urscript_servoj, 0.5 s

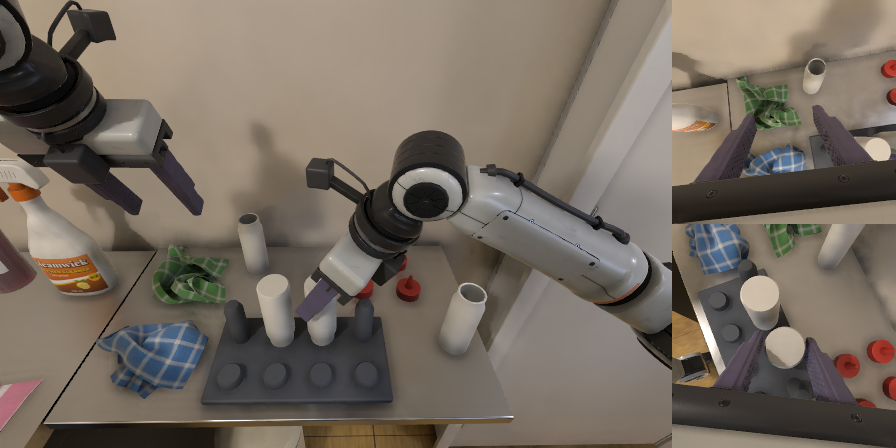R joints 70 23 -61 110 69 -89 -162, 455 26 1020, 23 41 -88, 86 -50 0, 55. L joints 91 51 -62 112 77 -102 -124, 513 238 1141, 47 0 -88, 0 -100 -1, 76. Torso joints 394. Base. Head 0 37. Camera 157 0 1377, 80 0 -60, 0 -100 0
servoj([1.2147, 0.3962, -1.0685, 1.9205, 1.2042, -1.5467, -2.8238]) # right
rq_move(146) # right
servoj([1.5909, 0.8843, -1.0794, 1.9595, 1.3364, -1.7860, -2.1695]) # left
rq_move(104) # left
set_torso([0.394])
set_base([0.000, 0.000, 0.0000])
set_head([0.0008, 0.6484])

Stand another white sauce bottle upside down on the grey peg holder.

servoj([1.3003, 0.3737, -1.0049, 1.8954, 1.2981, -1.6180, -2.7881]) # right
